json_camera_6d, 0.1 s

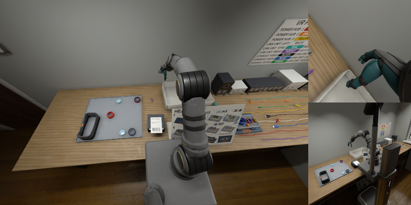R 70 -200 791, 0 58 82, -26 -79 56, 67, tips 13 -1 104, 18 79 105, 4 79 105. Base. Head -5 55. Camera 1541, 0 -57 -82
{"arm": {"position": [0.070, -0.200, 0.791], "rotation": [-0.967, 0.207, -0.149, -0.255, -0.791, 0.556], "gripper": 0.067, "thumb": [0.013, -0.001, 0.104], "index": [0.018, 0.079, 0.105], "middle": [0.004, 0.079, 0.105]}, "base": [0.000, 0.000, 0.000], "head": [-0.089, 0.960]}

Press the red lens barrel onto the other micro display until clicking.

{"arm": {"position": [-0.016, -0.188, 0.782], "rotation": [-0.962, 0.221, -0.159, -0.272, -0.787, 0.554], "gripper": 0.067, "thumb": [0.013, -0.001, 0.104], "index": [0.018, 0.079, 0.105], "middle": [0.003, 0.079, 0.105]}, "base": [0.000, 0.000, 0.000], "head": [-0.089, 0.960]}
